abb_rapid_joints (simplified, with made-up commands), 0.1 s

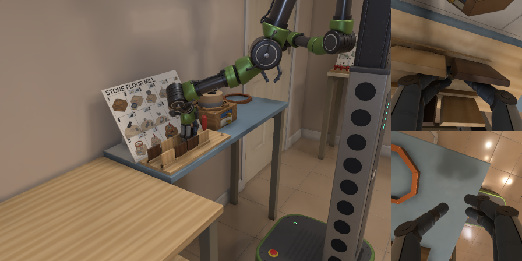R joints 29 -8 102 32 -70 124, 435 -357 962, 0 0 -100, -93 -38 0, 26, tips 0 -22 146, 12 20 147, -12 21 147. L joints 31 11 59 44 -91 61, 457 335 851, 2 -13 -99, 16 -98 13, 18, tips 0 18 145, 12 -18 147, -12 -15 147. Torso joints 834. Base. Camera -306 1272 1387, 57 -73 -38, -79 -61 -3
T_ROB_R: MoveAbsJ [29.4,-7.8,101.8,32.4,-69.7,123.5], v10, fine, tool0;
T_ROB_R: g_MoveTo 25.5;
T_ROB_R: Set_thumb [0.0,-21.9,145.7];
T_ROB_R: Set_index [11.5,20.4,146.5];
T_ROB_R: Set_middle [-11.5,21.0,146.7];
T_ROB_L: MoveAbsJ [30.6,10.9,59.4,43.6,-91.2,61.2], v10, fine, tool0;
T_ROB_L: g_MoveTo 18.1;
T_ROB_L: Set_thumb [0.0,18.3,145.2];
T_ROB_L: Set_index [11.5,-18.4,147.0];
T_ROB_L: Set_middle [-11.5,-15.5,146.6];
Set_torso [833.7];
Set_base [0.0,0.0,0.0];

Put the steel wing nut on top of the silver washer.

T_ROB_R: g_MoveTo 25.8;
T_ROB_R: Set_thumb [0.0,-22.5,145.2];
T_ROB_R: Set_index [11.5,20.7,146.6];
T_ROB_R: Set_middle [-11.5,21.5,146.8];
T_ROB_L: MoveAbsJ [30.6,11.0,59.2,43.8,-91.4,61.2], v10, fine, tool0;
T_ROB_L: g_MoveTo 2.1;
T_ROB_L: Set_thumb [0.0,9.5,142.3];
T_ROB_L: Set_index [11.5,-10.0,144.4];
T_ROB_L: Set_middle [-11.5,-8.4,144.0];
